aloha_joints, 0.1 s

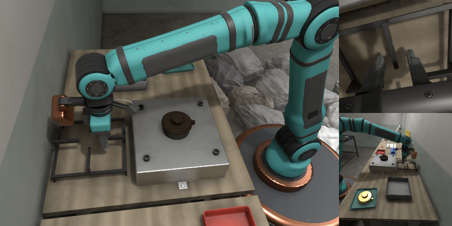R joints -19 17 88 0 75 8, 784 244 53, 1 0 -100, -19 98 0, 36. Camera 616 717 666, -1 -70 -72, -100 -5 7
[-0.326, 0.295, 1.532, -0.002, 1.305, 0.133, 0.32]

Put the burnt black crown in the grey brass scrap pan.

[-0.326, 0.287, 1.523, -0.003, 1.322, 0.125, 0.32]
